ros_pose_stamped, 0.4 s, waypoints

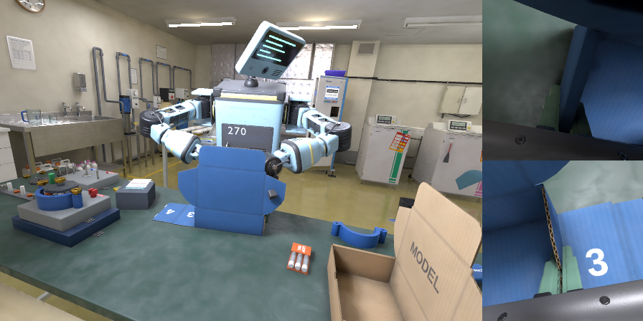R 509 -108 23, 53 1 -85, 2 -100 0, 3. L 493 126 24, 1 0 -100, 0 -100 0, 9. Base. Camera 1256 127 449, -96 -12 -27, -14 99 6
right_pose: {position: {x: 0.5086, y: -0.1083, z: 0.0235}, orientation: {x: -0.961, y: -0.008, z: -0.276, w: 0.001}}
right_gripper: {position: 0.0026}
left_pose: {position: {x: 0.4928, y: 0.1261, z: 0.0237}, orientation: {x: 1.000, y: 0.002, z: 0.004, w: 0.000}}
left_gripper: {position: 0.0091}
base: {forward: 0.0000, left: 0.0000, turn_left: 0.000}

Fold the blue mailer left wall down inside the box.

right_pose: {position: {x: 0.5320, y: -0.0871, z: 0.0205}, orientation: {x: -0.960, y: -0.051, z: -0.276, w: 0.013}}
right_gripper: {position: 0.0000}
left_pose: {position: {x: 0.4964, y: 0.1451, z: 0.0207}, orientation: {x: 0.999, y: 0.042, z: 0.000, w: 0.000}}
left_gripper: {position: 0.0000}
base: {forward: 0.0002, left: 0.0001, turn_left: 0.000}
